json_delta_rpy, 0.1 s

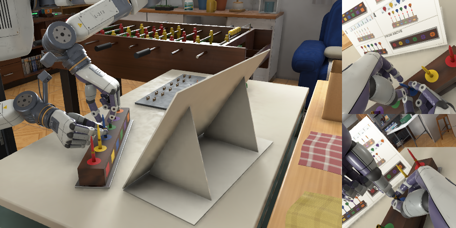R 475 82 73, 62 74 -28, 77 -64 0, 0, tips 15 38 124, 16 57 125, 7 44 64, -10 42 57, -22 41 52. L 480 88 108, 0 -2 -100, -85 -53 0, 4, tips 15 -32 125, 16 -60 125, 6 -43 74, -10 -40 66, -22 -39 59. Base. Camera 1098 -397 448, -58 71 -40, 78 63 0

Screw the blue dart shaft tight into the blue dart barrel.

{"left": {"position": {"x": -1.2, "y": 0.4, "z": 0.1}, "rotation": {"roll": 0.4, "pitch": 0.1, "yaw": 11.9}}}
